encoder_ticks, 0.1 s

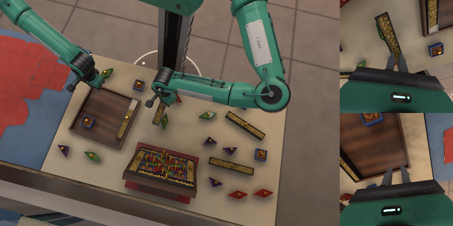R joints 74 45 -110 115 -115 67 -96, 450 -193 84, 0 0 -100, -13 -99 0, 24. L joints 79 35 -114 121 65 -70 64, 407 124 110, 0 1 -100, -48 -88 -1, 11. Torso joints 788. Base. Camera 806 246 1139, -33 -7 -94, -35 93 5
2887,2562,800,3355,735,2815,957,24,2945,2449,749,3423,2787,1251,2771,11,788,0,0,2048

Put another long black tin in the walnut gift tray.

2867,2598,775,3444,669,2825,1014,24,2939,2361,779,3353,2819,1240,2776,0,788,0,0,2048
